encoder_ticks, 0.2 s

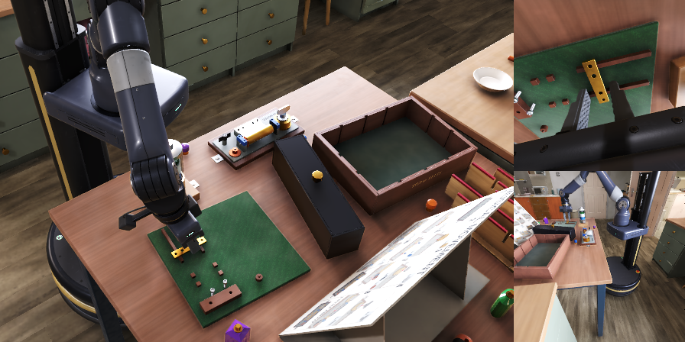R joints 41 50 70 16 65 -114, 488 -302 880, 11 23 -97, -91 41 0, 30. Torso joints 482. Base. Camera 885 -810 1745, -31 62 -72, 87 50 5
2516,2621,2844,2225,2784,748,30,482,0,0,2048

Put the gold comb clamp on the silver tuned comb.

2515,2627,2847,2226,2775,745,30,482,0,0,2048
